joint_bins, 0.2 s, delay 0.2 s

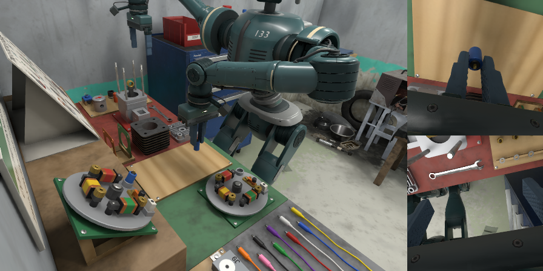R joints -14 121 29 117 -58 87 -143, 356 -322 259, 0 0 -100, 0 -100 0, 110. L joints 101 37 -105 112 -85 79 -17, 410 119 99, 1 -1 -100, 100 0 1, 17. Torso joints 350. Base. Camera 805 614 525, -54 -64 -54, -78 62 5

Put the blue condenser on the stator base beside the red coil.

129 129 129 127 130 130 127 255 137 161 120 151 125 131 118 0 125 128 128 128
